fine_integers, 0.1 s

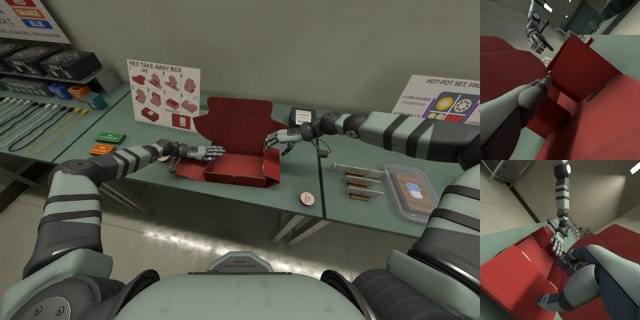R 509 -133 962, 4 28 -96, 13 95 28, 54, tips 13 6 105, 18 73 105, 3 73 105, -11 73 102. L 552 138 829, 6 -48 -88, -9 87 -48, 23, tips 40 -89 62, 22 -120 81, 4 -129 85, -15 -121 82. Base. Head 0 54. Camera 127 2 1431, 59 0 -81, 0 -100 0
50944,-13336,96196,2086,30791,4456,5414,1280,626,10475,1781,7305,10549,349,7296,10495,-1092,7344,10226,55237,13760,82874,-1617,30031,-7675,2326,4023,-8865,6220,2242,-12010,8148,363,-12892,8544,-1505,-12059,8225,0,0,0,15,9415

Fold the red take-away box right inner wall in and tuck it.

50571,-17345,96014,1936,30285,7005,7451,1280,-574,10475,1781,8405,10549,349,8396,10495,-1092,8444,10226,55090,13714,82374,-1690,30169,-7585,2400,4212,-8770,6294,2251,-12023,8134,376,-12851,8641,-1529,-11959,8373,-2,0,-2,12,9415
